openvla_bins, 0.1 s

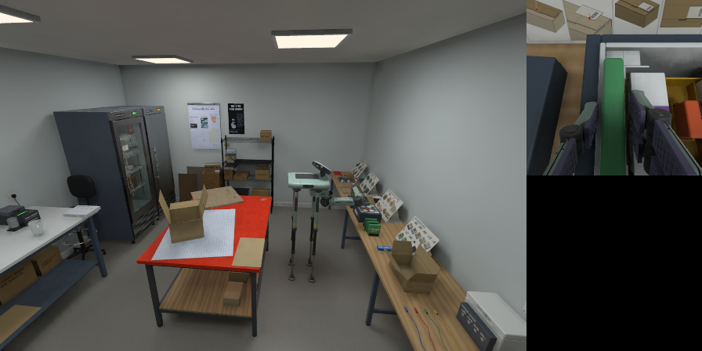R 1255 333 2973, 59 78 22, -10 34 -93, 32. Base. Camera 2255, 0 -94 -33

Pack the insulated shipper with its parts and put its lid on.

128 123 126 128 128 128 67 128 128 128
